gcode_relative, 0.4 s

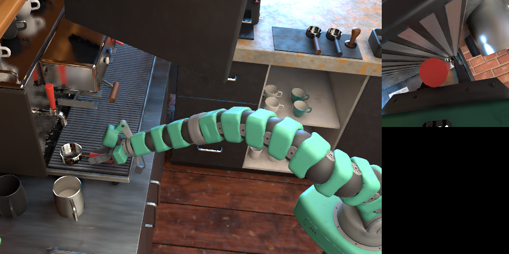R 510 -726 25, 66 -60 -45, 73 64 22, 41. Camera 939 125 1128, -50 -49 -71, -75 65 8

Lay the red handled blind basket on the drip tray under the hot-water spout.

G91 G1 X-33.1 Y33.2 Z16.8 A1.9 B2.0 C1.3 S73.5
